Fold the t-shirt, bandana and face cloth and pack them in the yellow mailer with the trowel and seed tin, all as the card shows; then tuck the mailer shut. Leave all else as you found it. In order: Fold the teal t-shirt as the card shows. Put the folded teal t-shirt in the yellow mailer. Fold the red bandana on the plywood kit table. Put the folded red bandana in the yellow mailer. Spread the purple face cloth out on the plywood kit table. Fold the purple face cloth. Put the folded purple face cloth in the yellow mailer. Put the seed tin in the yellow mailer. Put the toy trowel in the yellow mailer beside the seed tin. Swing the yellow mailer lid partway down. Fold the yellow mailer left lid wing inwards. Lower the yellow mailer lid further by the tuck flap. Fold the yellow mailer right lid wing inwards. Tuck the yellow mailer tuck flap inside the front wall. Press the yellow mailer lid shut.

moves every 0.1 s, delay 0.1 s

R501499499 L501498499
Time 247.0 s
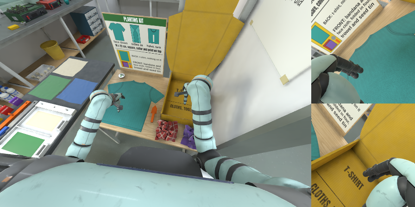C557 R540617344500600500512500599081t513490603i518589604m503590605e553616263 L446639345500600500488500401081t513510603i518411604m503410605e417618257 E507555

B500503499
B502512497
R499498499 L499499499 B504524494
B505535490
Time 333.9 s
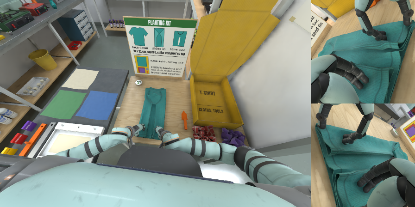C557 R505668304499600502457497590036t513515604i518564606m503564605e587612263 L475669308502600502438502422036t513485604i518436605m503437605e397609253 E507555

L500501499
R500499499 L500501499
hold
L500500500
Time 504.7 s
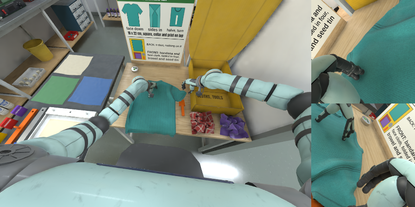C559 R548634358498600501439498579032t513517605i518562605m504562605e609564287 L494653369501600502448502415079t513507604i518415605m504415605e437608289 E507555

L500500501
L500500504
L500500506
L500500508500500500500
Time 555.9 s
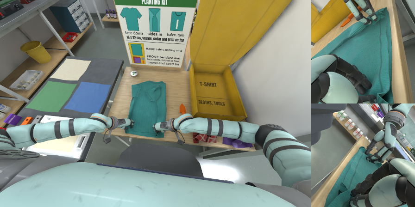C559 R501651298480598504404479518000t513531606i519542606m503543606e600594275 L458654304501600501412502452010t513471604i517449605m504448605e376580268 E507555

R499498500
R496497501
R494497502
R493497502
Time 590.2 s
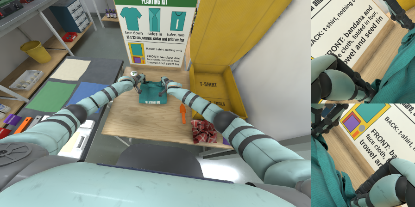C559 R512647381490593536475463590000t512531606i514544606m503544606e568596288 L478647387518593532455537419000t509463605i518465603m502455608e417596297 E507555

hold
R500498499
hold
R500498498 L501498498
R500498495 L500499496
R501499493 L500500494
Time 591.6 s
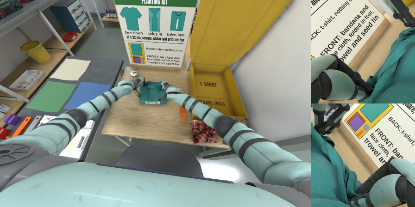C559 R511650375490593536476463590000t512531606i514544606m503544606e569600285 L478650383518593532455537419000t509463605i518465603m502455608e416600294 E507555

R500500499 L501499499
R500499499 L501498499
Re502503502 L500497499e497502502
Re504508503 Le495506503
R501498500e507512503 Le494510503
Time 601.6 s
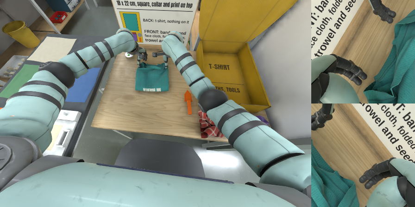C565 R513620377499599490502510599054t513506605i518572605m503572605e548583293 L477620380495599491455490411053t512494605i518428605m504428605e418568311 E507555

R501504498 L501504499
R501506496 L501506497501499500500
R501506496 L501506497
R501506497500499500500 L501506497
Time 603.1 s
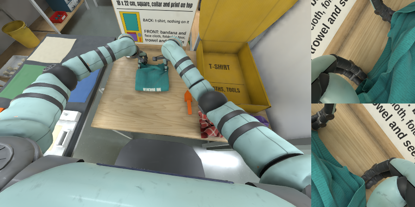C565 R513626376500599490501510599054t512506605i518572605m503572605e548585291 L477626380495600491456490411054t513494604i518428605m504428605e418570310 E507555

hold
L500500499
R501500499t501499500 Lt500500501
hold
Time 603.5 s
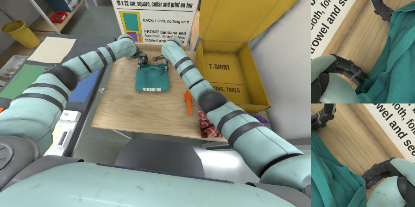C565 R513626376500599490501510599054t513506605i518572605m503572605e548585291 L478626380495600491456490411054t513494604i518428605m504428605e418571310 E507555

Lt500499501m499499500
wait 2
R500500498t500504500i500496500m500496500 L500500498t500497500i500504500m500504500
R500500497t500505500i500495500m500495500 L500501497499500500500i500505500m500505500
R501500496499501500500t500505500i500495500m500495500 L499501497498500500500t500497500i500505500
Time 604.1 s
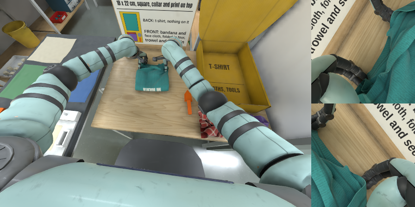C565 R513626376500599489501511599051t512507604i518571605m503570605e548585292 L478626380495600491456490411051t513493605i518429605m503429605e418571310 E507555

R501500496t501505500i500495500m500495500 L499501496498500501500t500496500i500505500m500505500
R501500496499500500500t500505500i500495500m500495500 L499501496498500501500t500496500i500505500m500505500
R501500496i500495500m500495500 L498501496498500501500t500496500i500505500m500505500
R500500496499500500500t500504500i500495500m500495500 L498501496498500501500t500496500i500505500m500505500
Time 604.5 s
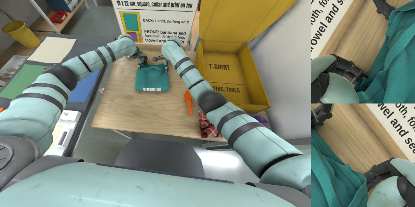C565 R514626375500599488501512599040t513512604i518565605m503564605e548585291 L477626379495599489456488411043t512489605i518432605m503436605e418570310 E507555

R500500496498500500500t500504500i500495500m500495500 L499501496498500501500t500496500i500505500m500505500
R500499496498500500500t500504500i500495500m500495500 L499501496t500496500i500505500m500505500
R500499495t500504500i500495500m500495500 L498501496498500501500t500495500i500505500m500505500
R500499495499500500500t500504500i500494500m500495500 L498501496498500502500i500505500m500505500
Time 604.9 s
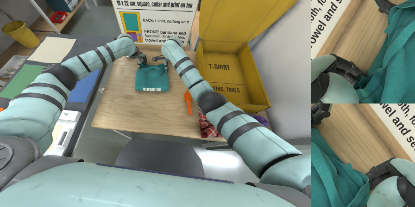C565 R513626374500599485502515599031t512515604i518559605m503558605e548585291 L476626378494599487456486411033t512485605i518436605m503442605e418570310 E507555

R501499496498500500500t500504500i500494500m500495500 L499501495t500495500i500505500m500505500
R501500496t500504500i500494500m500495500 L499501495498500501500t500495500i500505500m500505500
R500500496499500500500t500504500i500493500m500495500 L498500496498500501500t500495500i500505500m500505500
R500499495498500500500t500504500i500493499m500495500 L499500496498500501500t500495500i500505500m500505500
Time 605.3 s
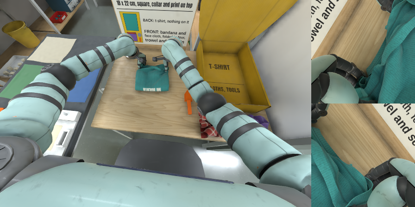C565 R513626372500599483502517599021t512520604i518554606m503552605e548586291 L476626376493599484456483412022t512479605i518441605m503447605e417570310 E507555

R501499495t500504500i500492499m500494500 L499501496498500501500t500495500i500505500m500505500
R501500496499500500500t500505500i500493499m500494499 L499501496t500495500i500505500m500505500
R501500496498500500500t500505500i500494500m500494500 L498500496499500501500t500495500i500505500m500506500
R501500496t500506500i500493500m500494500 L498500496498500501500t500494500i500506500m500506500
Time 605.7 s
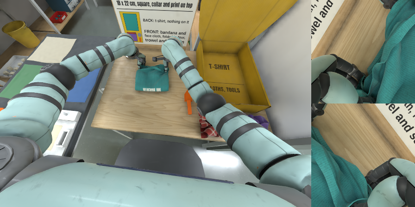C565 R513626371500598480502520598013t513522605i518548606m503546605e547586291 L475626375492598482456481412012t513474605i518446606m503453606e417569310 E507555

R501499497t500507500i499492499m500494500 L499501498t500494500i500506500m500506500
Rt500503499i499491497m501493499 Lt500493499i500507499m500507499
R501501498t501510498m501496498 Lt500498499i500508499m500505498
Rt501517495i499490496m501495497 L499502498i500508499m501503498
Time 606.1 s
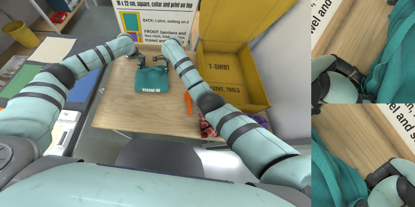C565 R513626370500598480502520598008t513522605i518543606m503541606e547586291 L475626375491598481456479413007t513473606i518450606m503457607e417569310 E507555

Rt502523493i498487494m500494496 Lt500497499i500508499
Lt500494499i499506499m501503499
Ri497488495 Lt500487497i499507497m500505498
L500501499t501481494i499511495m500507496
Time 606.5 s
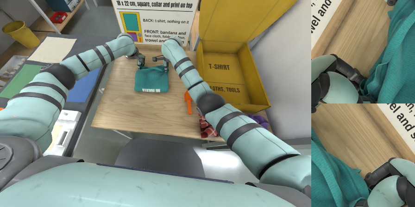C565 R513626370500598479502521598005t513523605i520541605m502541605e547586291 L475626375491598481456479413007t513475606i518453607m504457606e417569310 E507555

Rt502522493m502493497 Lt502477492i499513494m501509496
hold
hold
hold
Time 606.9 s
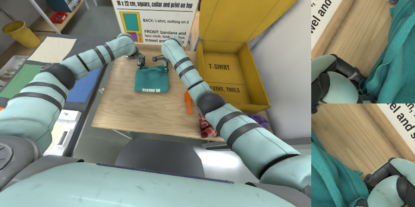C565 R513626370500598479502521598004t513523605i522539605m504540606e547586291 L475626375491598481456479413005t513474605i519455605m505458606e417569310 E507555

hold
R501497499501499500500 L500498499501500500500
R501493498502499500500e506501500 L500494498502500500500
R501490497503499500500e509502500 L500490497503500499500
R501486496504498500500t501523493e509502500 L500486496504500499500
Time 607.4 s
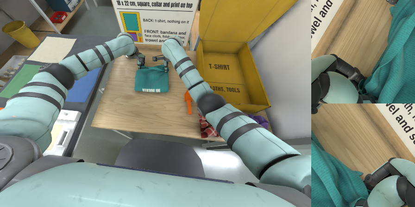C565 R513625370500598481501519598004t513523605i522539604m505540606e548587290 L475625374491598482456480412003t514473605i519456605m505459606e416569310 E507555

R500484495505498500500e511502500 L500483495505500498500
R500482494506498500500e513501500 L500482494506500497500
R500483494506498501500m499492496e515501501 L500483494506500497500
R500484494506498501500e516499501 L500483495506500497500
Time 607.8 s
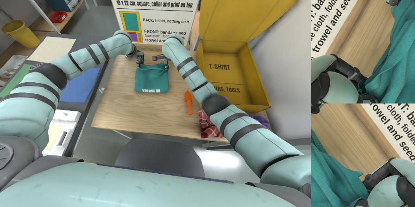C565 R513619369501599487499513599003t513524605i521539604m505541606e553588289 L475620373494599488456487411003t514473605i519456605m505459606e411567308 E507555

R500485494506498500500e513499501 L500485495505500498500
R500486494505498500500t502523492i495490495e511499501 L500486494504500498500
R500490495504498500500e509498502 L500489495503500498500
R499492497503499501500i496489495e507497502 L500492496503500499500
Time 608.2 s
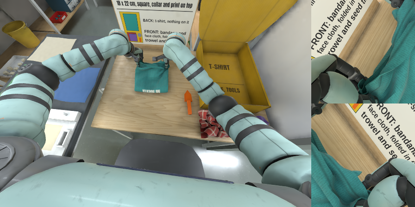C565 R513612367501600497495503600003t512524605i520539605m502540606e560589289 L475613371498600498455497411003t514473605i519456605m505459606e406566306 E507555

R500494498i499487494 L500495497
R501497498500499500500t503522493
hold
L501498499
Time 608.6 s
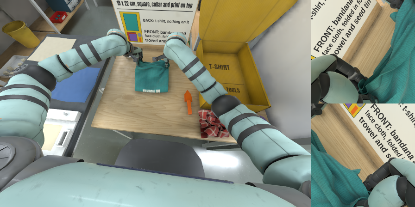C565 R512611366500600500494500600003t511525605i517540605m502540606e562588290 L475611371499600500455500411003t514473605i519456605m505459606e404565305 E507555

hold
R500496497501500500500 L501496497501500499500
R500493495502499500500e506498501 L500493495
R501491493502498500500e510497502 L499490493502499499500
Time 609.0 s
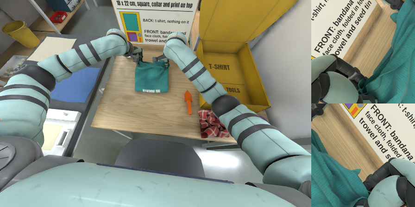C565 R512610366500600501493499600003t511525605i518540605m502540606e562589289 L475610370500600501455501411003t514473605i519456605m505459606e404565305 E507555

R501489491503498501500e511497501 L499488491503498499500
R500487490503498501500e509499500 L499487490503498499500
R500485490503497500500 L499485490504498498500
R499484489504496501500e502505496 L499483489504498498500
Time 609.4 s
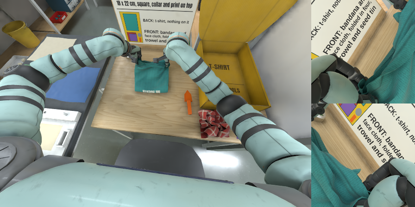C565 R512605362500600505490494599003t511525605i518540605m502540606e566588289 L474605367502600505458506410003t514473605i519456605m505459606e401564303 E507555

R500482489505496501500e501506495 L499481489504498498500
R500481489505497501500 L499480489504498498500
R501479490505497501500 L499479490505498498500
R500477490506498500500 L499477491506498498500
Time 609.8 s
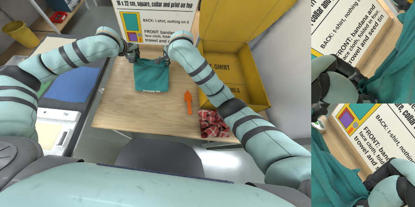C565 R512597358498599513485487598003t512525605i518540605m502540606e568590288 L473597363505599512461513409003t514473605i519456605m505458607e397561301 E507555

R500475490506500501500 L499475490506499497500
R500474491507500501500 L500474491506500497500
R500474493507500501500 L500474494506500498500
R501473497507500501500 L500473498506500498500
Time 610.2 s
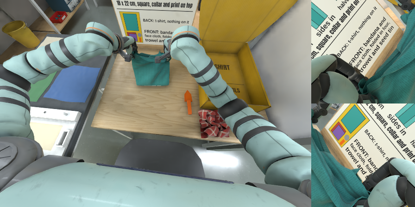C565 R511587355497597523484477596003t512525605i518540605m502540606e568590288 L473587360509597522463523410003t514473605i519456605m505458607e393558299 E507555

R502473501506500501500 L501473501506500497500
R502473505506500501500 L502473505506500497500
R502473508506500501500 L501474507506500498500
R502475509506500501500e504486509 L501475508505500498500
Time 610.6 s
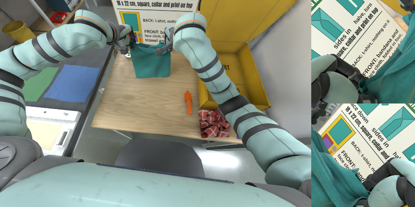C565 R512575357495595532485467593003t512525605i518540605m502540606e568587290 L473575361512594531464533413003t514473605i519455605m505458607e391555299 E507555

R502477508506500501500 L502477509505500498500
R502479509506500501500 L502480510506500498500
R502481510506500501500 L502481510506500498500
R503484510505500501500 L502483510505500498500
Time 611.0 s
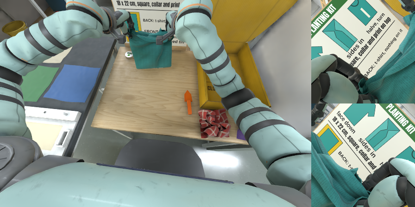C565 R512566362494591540485459590003t512525605i518540605m502540606e569582294 L474566366515591538465541416003t514473605i519455605m505458607e392552300 E507555

R503485510505500501500 L502486510504500498500
R502487510505500501500 L502488510504500498500
R502489509504500501500 L502489510504500499500
R502491508503500501500 L502490508503500499500
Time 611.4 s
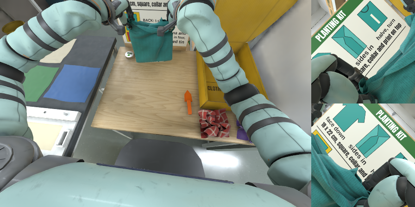C565 R513560367493588546486453587003t512525605i518540605m502540606e569578295 L474560372518588543466547418003t514472605i519455605m505458607e394552301 E507555

R502492507503500501500 L501492506503500499500
R502494503 L501494504
hold
R501498499
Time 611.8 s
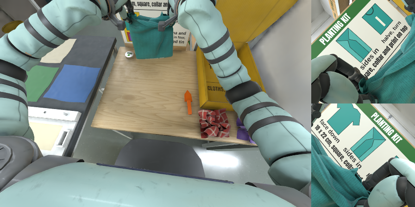C565 R513558370492587549486450586003t512525605i518540605m502540606e570576296 L475558375519587546467550420003t514472605i519455605m505458607e395552302 E507555

hold
hold
hold
hold
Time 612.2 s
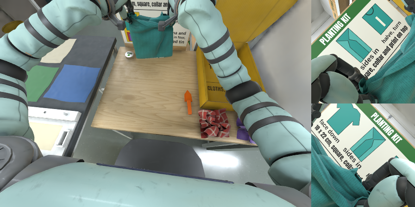C565 R513558370492587549486450586003t512525605i518540605m502540606e570576296 L475558375519587546467550420003t514472605i519455605m505458607e395552302 E507555

hold
hold
hold
hold
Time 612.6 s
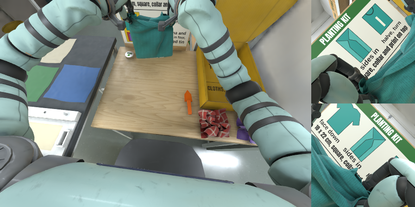C565 R513558370492587549486450586003t512525605i518540605m502540606e570576296 L475558375519587546467550420003t514472605i519455605m505458607e395552302 E507555

hold
Re493506498
Re479516494
Re470521491
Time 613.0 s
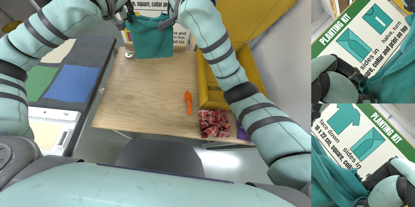C565 R513558370492587549486450586003t512525605i518540605m502540606e569577296 L475558375519587546467550420003t514472605i519455605m505458607e395552302 E507555

Re467519490
Re469515490
Re481508494
hold
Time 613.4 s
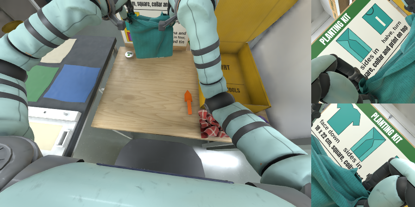C565 R513558370492587549486451586003t512525605i518540605m502540606e555585292 L475558375519587546467550420003t514472605i519455605m505458607e395552302 E507555

hold
hold
hold
hold
